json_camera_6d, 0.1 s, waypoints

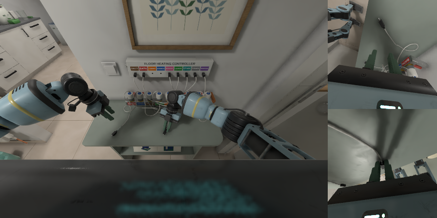R 15 122 660, -23 89 38, 89 36 -29, 13. L -267 30 555, 26 57 78, -21 -75 63, 33. Base. Head 0 51. Camera 605, 0 -64 -77
{"right": {"position": [0.015, 0.122, 0.660], "rotation": [0.394, -0.272, 0.878, 0.888, 0.357, -0.288], "gripper": 0.013}, "left": {"position": [-0.267, 0.030, 0.555], "rotation": [-0.941, 0.329, 0.072, -0.214, -0.750, 0.626], "gripper": 0.033}, "base": [0.000, 0.000, 0.000], "head": [0.000, 0.883]}

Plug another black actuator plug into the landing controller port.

{"right": {"position": [0.007, 0.109, 0.632], "rotation": [0.484, -0.231, 0.844, 0.827, 0.437, -0.355], "gripper": 0.000}, "left": {"position": [-0.272, 0.047, 0.567], "rotation": [-0.916, -0.031, 0.399, 0.292, -0.734, 0.613], "gripper": 0.033}, "base": [0.000, 0.000, -0.001], "head": [-0.001, 0.881]}
